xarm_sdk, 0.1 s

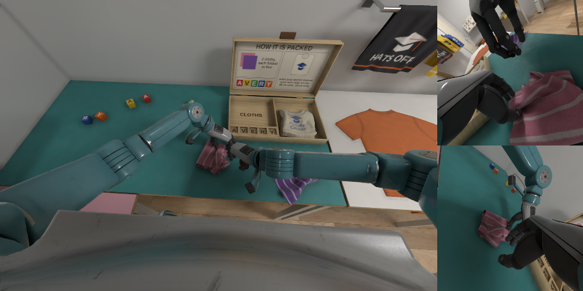R 364 -49 861, 6 4 -100, 76 64 7, 33, tips 15 23 124, 21 71 126, 4 71 126. L 464 8 797, 0 -3 -100, 3 100 -3, 32, tips 15 -23 124, 21 -70 125, 4 -70 125. Base. Head 3 60. Camera 111 4 1419, 50 3 -87, 6 -100 0
right.set_servo_cartesian([364.3, -49.1, 861.4, 176.0, 0.1, 130.1])
right.set_gripper_position(291)
right.move_thumb(14.5, 22.8, 124.3)
right.move_index(21.0, 70.6, 125.5)
right.move_middle(4.5, 70.7, 125.6)
left.set_servo_cartesian([464.0, 7.7, 797.4, -178.2, 0.1, 178.3])
left.set_gripper_position(280)
left.move_thumb(15.2, -23.0, 124.2)
left.move_index(21.3, -69.5, 125.1)
left.move_middle(4.2, -69.7, 125.1)
base.move(0.0, 0.0, 0.0)
head.move(3.2, 60.0)

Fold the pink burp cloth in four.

right.set_servo_cartesian([364.7, -49.1, 861.2, 176.0, 0.1, 130.1])
right.move_thumb(14.7, 23.4, 124.3)
right.move_index(21.0, 70.3, 125.5)
right.move_middle(4.5, 69.9, 125.6)
left.set_servo_cartesian([464.0, 8.5, 797.2, -178.1, 0.1, 178.3])
left.set_gripper_position(276)
left.move_thumb(15.3, -23.4, 124.2)
left.move_index(21.2, -68.8, 125.0)
left.move_middle(4.2, -68.9, 125.0)
base.move(0.0, -0.1, 0.0)
